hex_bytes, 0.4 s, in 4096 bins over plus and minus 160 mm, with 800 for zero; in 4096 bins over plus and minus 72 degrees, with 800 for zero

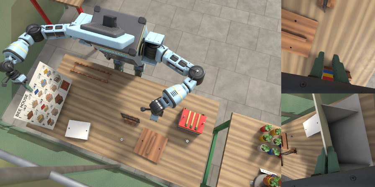R -795 1243 476, 37 82 -44, -84 50 21, 3. L 56 1316 306, -1 100 -1, 32 1 95, 20. Base. Camera 1540, -3 94 33, 100 3 0

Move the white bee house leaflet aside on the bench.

7E984F8477F9808810FF9800800800800800800D22800800800
